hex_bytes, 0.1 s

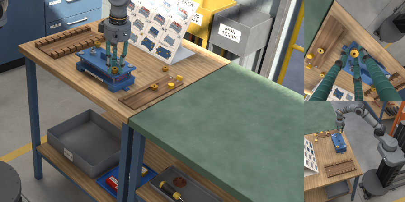R -62 849 1439, -1 100 -1, -77 -1 -64, 35. Base. Camera 1812, 6 57 82, 100 -10 0

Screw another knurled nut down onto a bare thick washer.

7FC7FD8057F37F48D4D77800800800
